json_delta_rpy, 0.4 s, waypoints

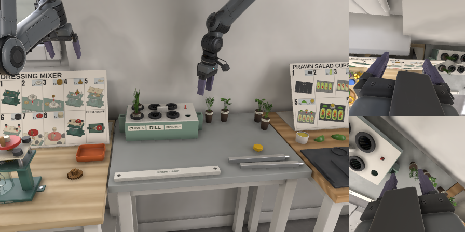R 410 -297 164, 5 8 -100, 81 -59 0, 58. L 357 270 332, 34 0 -94, 0 -100 0, 94. Base. Camera -758 -154 617, 89 -1 -45, 0 -100 1

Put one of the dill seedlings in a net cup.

{"right": {"position": {"x": 11.1, "y": -25.8, "z": -10.7}, "rotation": {"roll": 0.2, "pitch": -0.4, "yaw": 0.8}}, "left": {"position": {"x": 0.1, "y": -0.2, "z": -0.5}, "rotation": {"roll": 0.3, "pitch": 0.4, "yaw": 0.3}}, "base": {"forward": 0.2, "left": 0.4, "turn_left": 0.0}}
